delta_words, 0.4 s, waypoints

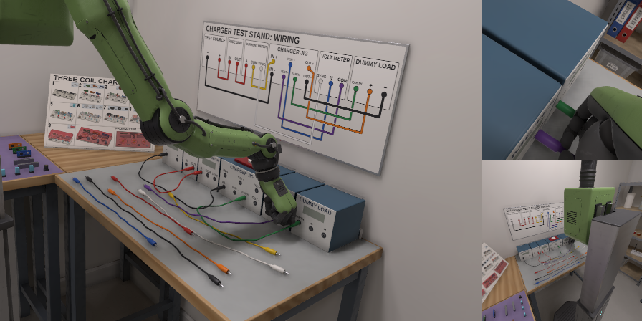R 152 503 1047, -9 94 32, 74 28 -61, 0, tips 13 40 106, 19 55 108, 7 45 63, -10 43 55. Base. Camera 536, 3 31 95, 99 -11 0

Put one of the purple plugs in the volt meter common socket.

R right 3 away 4 ccw 1 open 1t505508496i501493496m500500500r500500500 B500500501
